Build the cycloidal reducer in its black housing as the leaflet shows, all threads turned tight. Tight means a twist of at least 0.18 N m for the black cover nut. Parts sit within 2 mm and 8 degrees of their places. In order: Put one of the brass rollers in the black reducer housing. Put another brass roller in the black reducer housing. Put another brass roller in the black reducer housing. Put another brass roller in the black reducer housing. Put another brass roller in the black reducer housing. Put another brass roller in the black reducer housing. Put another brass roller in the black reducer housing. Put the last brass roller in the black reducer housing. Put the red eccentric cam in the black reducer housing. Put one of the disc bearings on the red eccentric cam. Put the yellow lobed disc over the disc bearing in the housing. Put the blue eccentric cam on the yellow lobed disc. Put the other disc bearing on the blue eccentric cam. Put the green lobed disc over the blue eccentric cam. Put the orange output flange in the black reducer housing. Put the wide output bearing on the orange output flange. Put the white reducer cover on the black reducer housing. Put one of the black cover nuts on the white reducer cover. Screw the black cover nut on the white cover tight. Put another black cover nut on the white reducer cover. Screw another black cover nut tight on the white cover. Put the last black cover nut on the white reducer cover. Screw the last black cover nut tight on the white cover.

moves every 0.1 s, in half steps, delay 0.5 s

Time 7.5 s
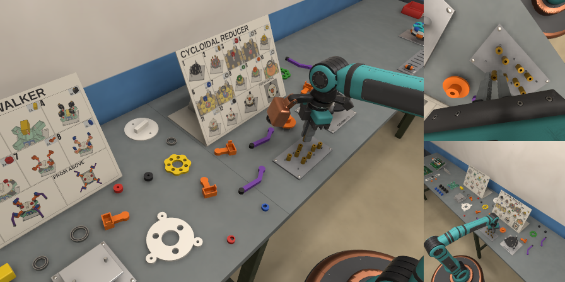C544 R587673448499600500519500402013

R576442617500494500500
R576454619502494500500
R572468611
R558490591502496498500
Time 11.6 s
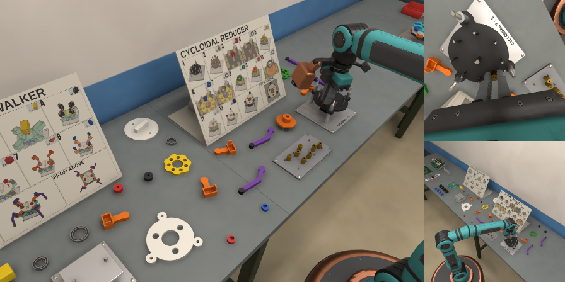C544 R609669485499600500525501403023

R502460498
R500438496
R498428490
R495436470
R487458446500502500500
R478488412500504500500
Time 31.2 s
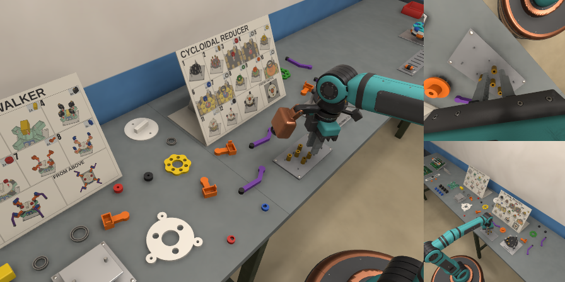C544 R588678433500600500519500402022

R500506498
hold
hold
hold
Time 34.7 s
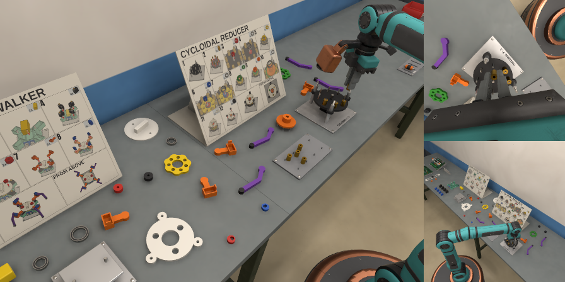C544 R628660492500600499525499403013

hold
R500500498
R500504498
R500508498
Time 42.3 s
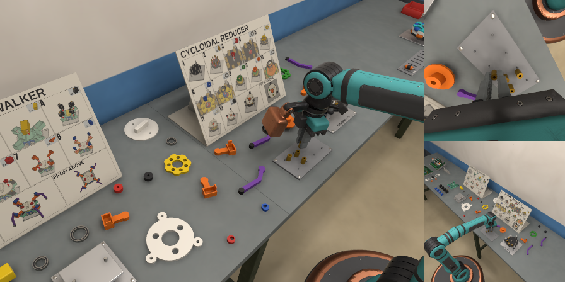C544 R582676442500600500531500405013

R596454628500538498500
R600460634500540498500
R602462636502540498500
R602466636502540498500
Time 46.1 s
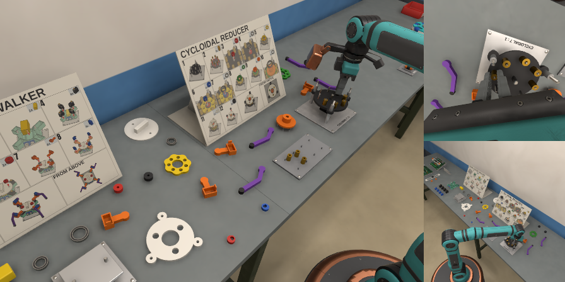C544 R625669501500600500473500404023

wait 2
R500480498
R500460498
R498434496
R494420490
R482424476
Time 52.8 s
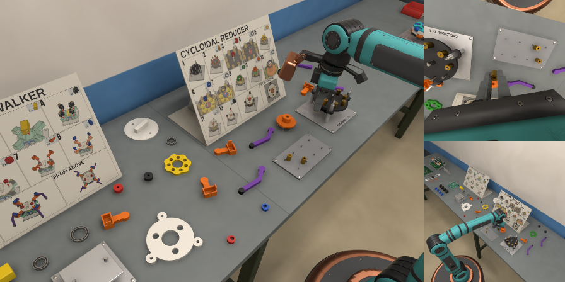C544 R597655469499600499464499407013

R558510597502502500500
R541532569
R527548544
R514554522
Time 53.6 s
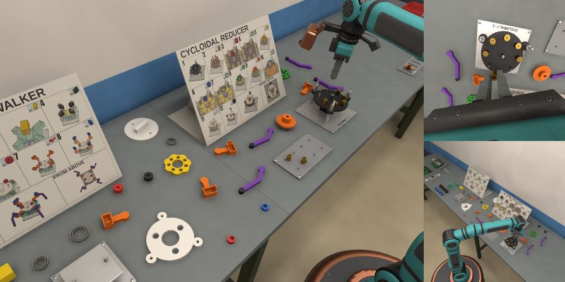C544 R617656503499600500461499408013

hold
hold
hold
hold
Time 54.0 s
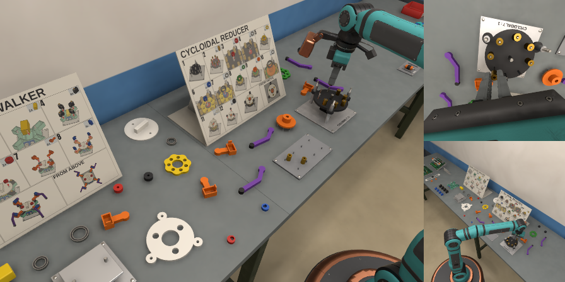C544 R617662504499600500461500408013

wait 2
R500500496
R500504496
R500506498
R500508498
R500508498
R500510498
R500514498
R500520498
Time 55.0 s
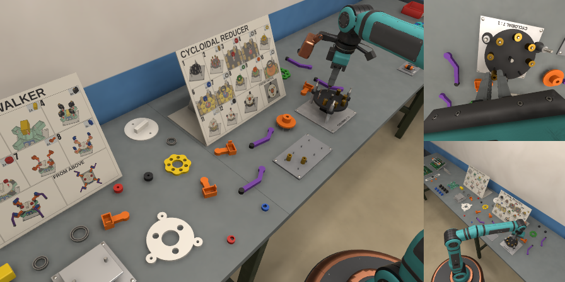C544 R617663504499600500461500408013

R500520500
R500518500
R500512500
R500508500
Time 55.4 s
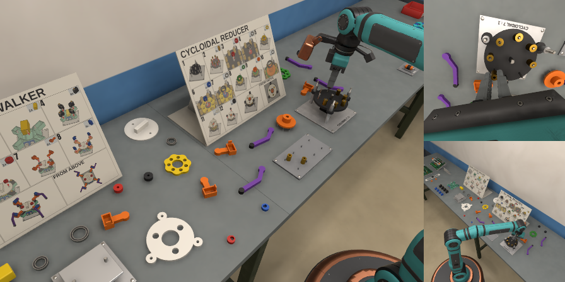C544 R617665504499600500461500408013

hold
hold
hold
R500498500500502500510
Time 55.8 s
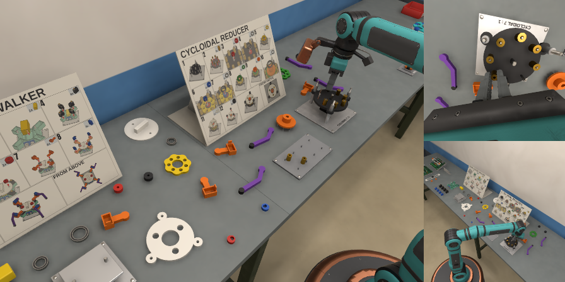C544 R617669504499600500461499408013

R500498500500502500509
hold
hold
hold
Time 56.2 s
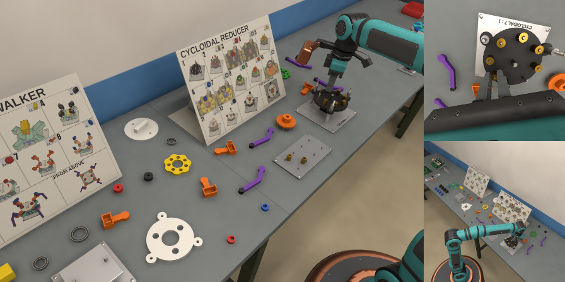C544 R617669504499600500461499408013

hold
R500482498
R500464498
R500438496
R498424492
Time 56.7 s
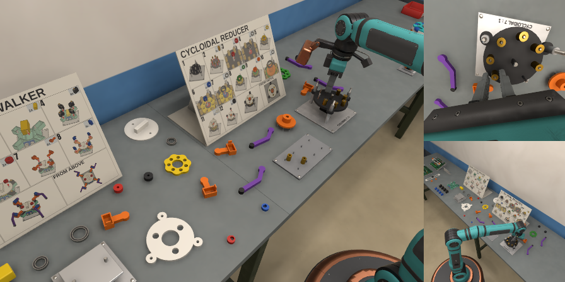C544 R617669504499600500460499408022

R492424480500502500500
R483436462500504500500
R471456433500506500500
R458474407500508500500
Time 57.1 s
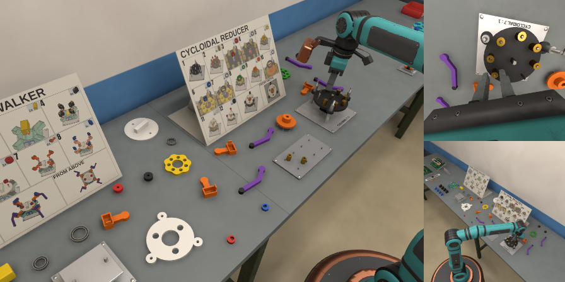C544 R617665504499600500460499408022

R448492381500512500500
R440508367500516500500
R436520359500518500500
R434524357500518500500
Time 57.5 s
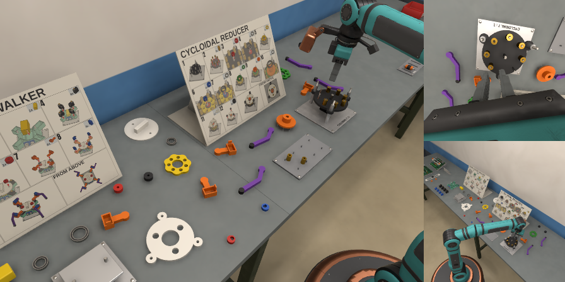C544 R614654498499600500458499409022

R435526355500518500500
R435528355500518500500
R435528355500518500500
R436530357498518502500
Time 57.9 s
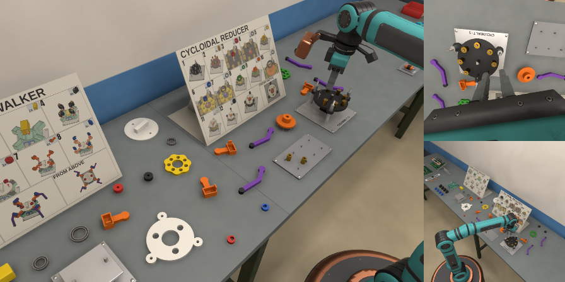C544 R606655479500600500452500412022

R438536363498518502500
R444542373498516502500
R452550391500512502500
R464556413500510502500
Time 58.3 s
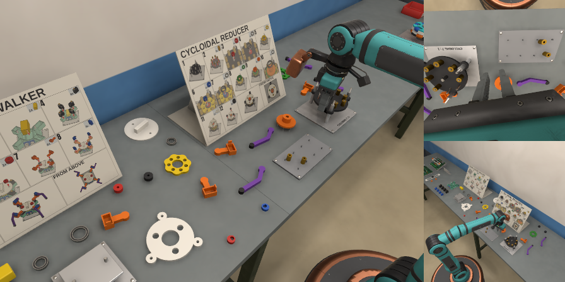C544 R594660453501600501442501418022

R475556442
R485550466498506500500
R492532484
R498516494
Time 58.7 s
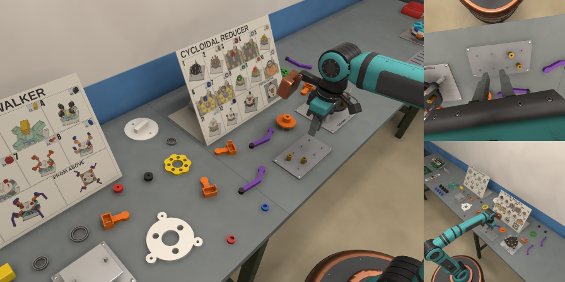C544 R585667433500600501435501424022

hold
hold
hold
hold
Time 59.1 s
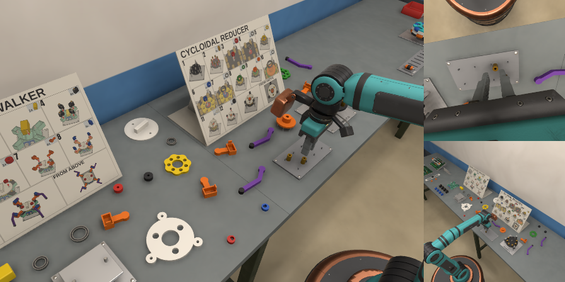C544 R582675428501600500433501426022

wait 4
R502506498
R502512498
R502522498
R502526500
R502526500
R502524500
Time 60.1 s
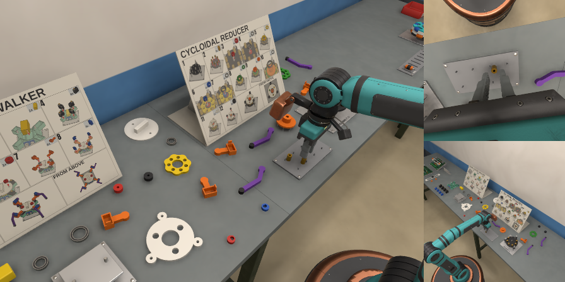C544 R582675428500600500433500426022

R502518498
R502512498
R502506498
hold
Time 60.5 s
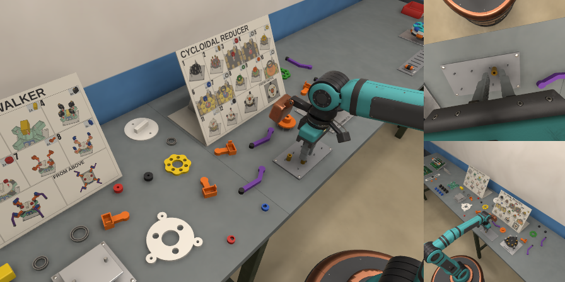C544 R582679428500600500433500426022

hold
hold
R500498498500500502478
hold
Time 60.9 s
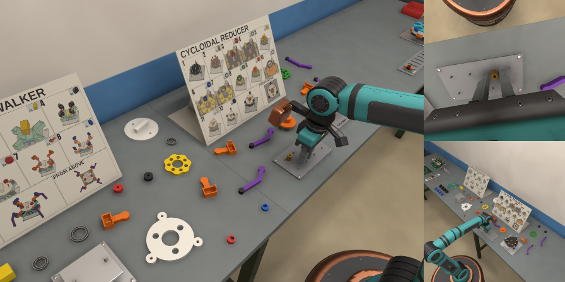C544 R583682428500600500433500426022

hold
hold
hold
hold
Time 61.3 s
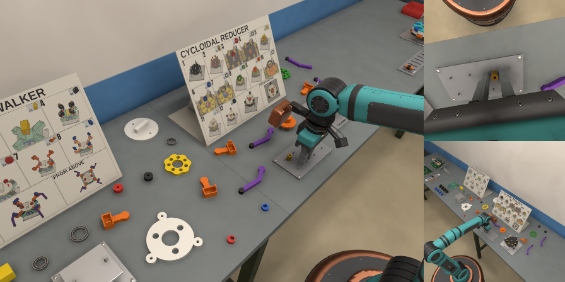C544 R582683428500600500433500426013

R502482500
R502462500
R502436500
R504420504
R510416518
R515422538500502500500
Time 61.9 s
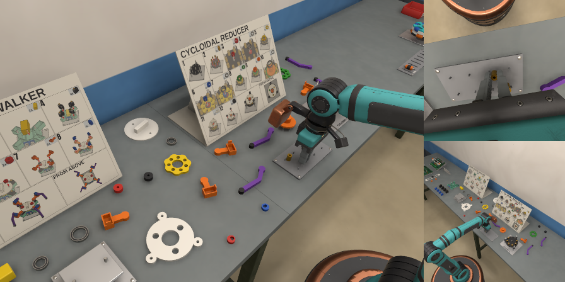C544 R582682428500600500433500426013

R527432568500506498500
R536440595500508498500
R546448619500510498500
R552454637502510498500
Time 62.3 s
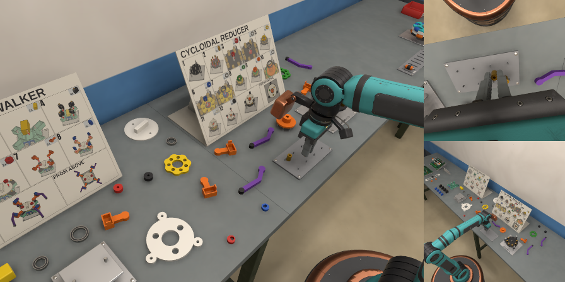C544 R583671428499600500433499426013

R557460647502512498500
R559462651502512498500
R559464651502512500500
R559466651502512500500
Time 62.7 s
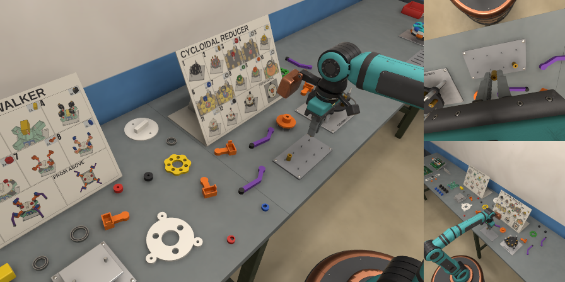C544 R589660445500600499430499429013

R557472649502510498500
R555480645502510498500
R550494627502508498500
R542508605502508498500
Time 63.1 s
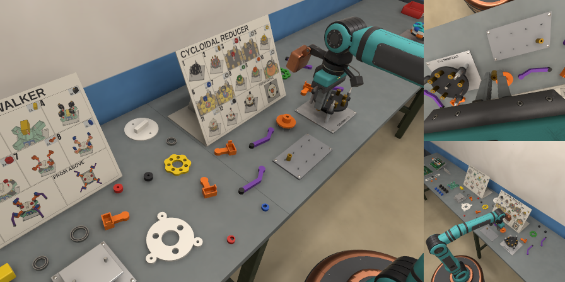C544 R598654469500600499425499434013

R531530575
R519548550
R510556526500502500500
R504552510
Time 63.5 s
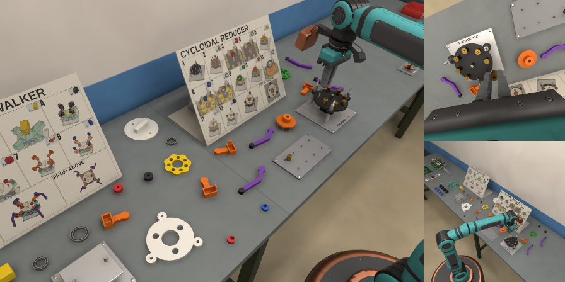C544 R606651492500600500422500438013

R502536502
hold
hold
hold
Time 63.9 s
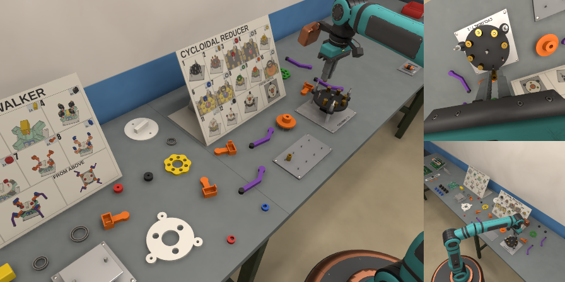C544 R609657500501600500420501440013

hold
R500500498
R500504498
R500506498
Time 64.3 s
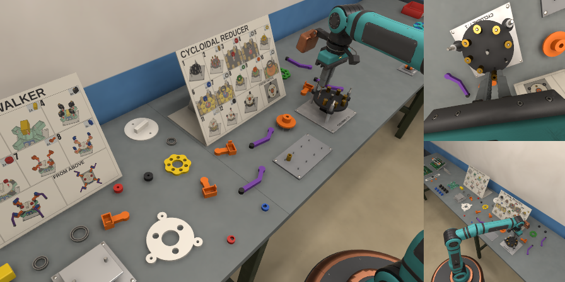C544 R609662501501600500420500440013

R500508498
R500508498
R500510498
R500516498
R500520498
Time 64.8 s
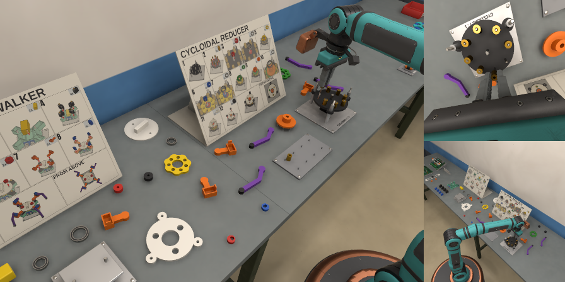C544 R609663501501600500420500440013

R500520498
R500518500
R500512500
R500508500
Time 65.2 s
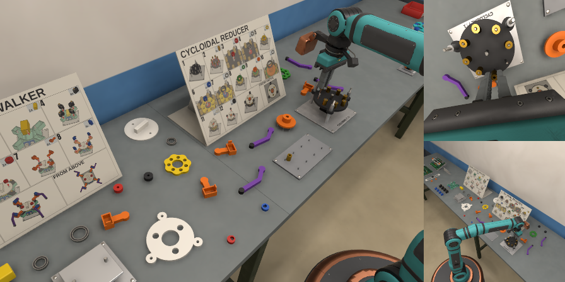C544 R609665501501600500420500440013

hold
hold
R500498500502500500500
hold
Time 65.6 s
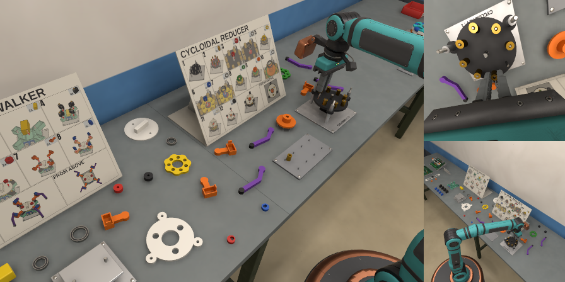C544 R609668501501600500420500440013

hold
R500498500500500500510
R500498500500500500509
hold
R500498498
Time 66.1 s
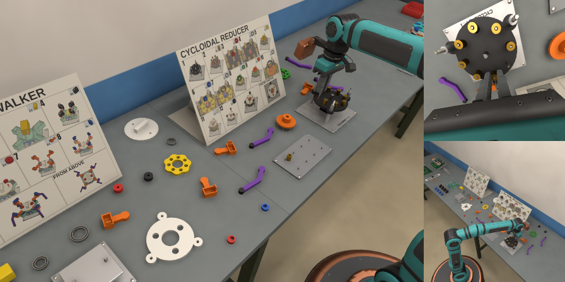C544 R609669501501600500420501440013

hold
hold
hold
R500480498
